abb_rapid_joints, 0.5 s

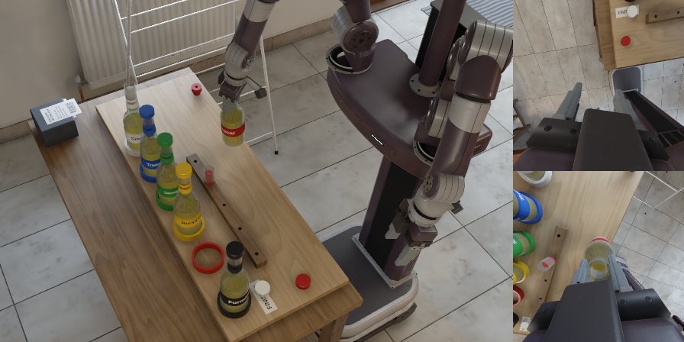R joints 18 15 45 103 -41 17 78, 356 -332 231, 0 -21 -98, -83 -54 11, 37. L joints 41 -5 35 119 23 27 -82, 305 346 336, 19 -8 -98, -35 -94 1, 60. Torso joints 870. Base. Camera 986 795 1478, -35 -53 -77, -86 51 4
T_ROB_R: MoveAbsJ [18.1,14.9,44.6,103.2,-41.4,17.4,78.1], vmax, fine, tool0;
T_ROB_R: g_MoveTo 36.6;
T_ROB_L: MoveAbsJ [40.8,-4.6,35.3,118.7,23.5,27.0,-81.9], vmax, fine, tool0;
T_ROB_L: g_MoveTo 60.0;
Set_torso [870.5];
Set_base [0.0,0.0,0.0];

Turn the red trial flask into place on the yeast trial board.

T_ROB_R: MoveAbsJ [2.2,8.4,49.7,106.5,-47.1,15.5,78.8], vmax, fine, tool0;
T_ROB_R: g_MoveTo 26.2;
T_ROB_L: MoveAbsJ [40.9,-4.6,35.4,118.6,23.6,27.1,-82.1], vmax, fine, tool0;
